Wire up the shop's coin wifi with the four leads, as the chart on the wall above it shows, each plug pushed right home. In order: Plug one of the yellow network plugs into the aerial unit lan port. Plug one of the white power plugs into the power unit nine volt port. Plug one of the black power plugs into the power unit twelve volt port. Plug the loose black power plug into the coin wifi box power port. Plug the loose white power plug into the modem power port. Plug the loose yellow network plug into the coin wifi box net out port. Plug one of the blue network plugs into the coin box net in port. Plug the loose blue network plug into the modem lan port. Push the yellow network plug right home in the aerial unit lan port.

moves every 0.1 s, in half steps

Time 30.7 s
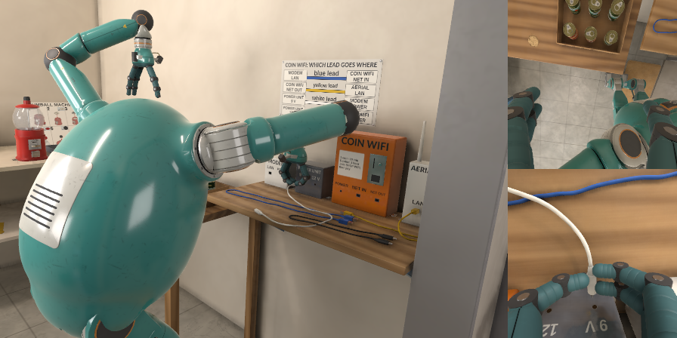C513 R540586571504599511428495569004t500488630i512508631m488510631e557519493 L403510579500600500579500438126t500575645i512426647m488426647e340489563

Rt500520485
Rt500520484i500484489m500482488
hold
hold
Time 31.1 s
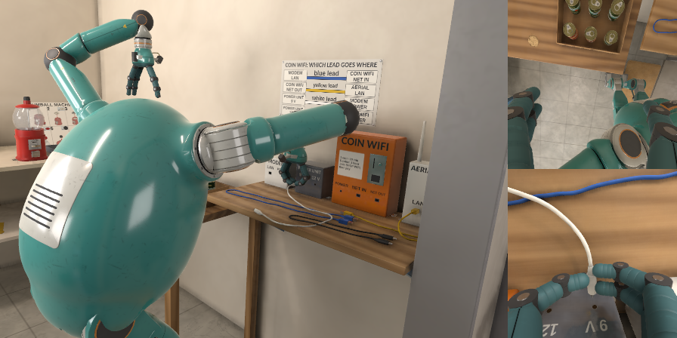C513 R540586571504599511428495569004t500488630i512508631m488510631e557519493 L403510579500600500579500438126t500575645i512426647m488426647e340489563

R500500502t500521483i500483488m500481487
R503498506498500500500
R505496509
R505496509t500522481i500482487m500480486
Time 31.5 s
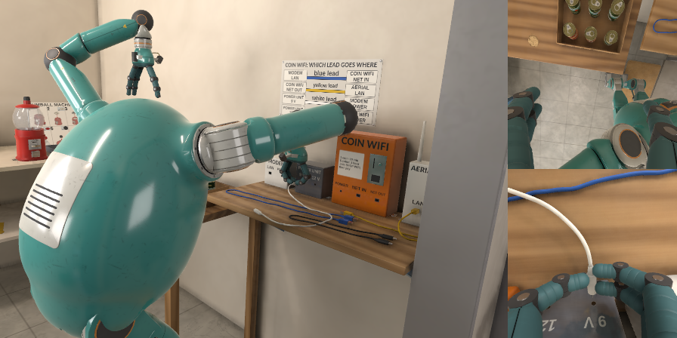C513 R541585572504599511428496569004t500488630i512508631m488510631e557519494 L403510579500600500579500438126t500575645i512426647m488426647e340489563

R505498509
R505500507
R505500507t500523480i500481487m500479485
R505500507
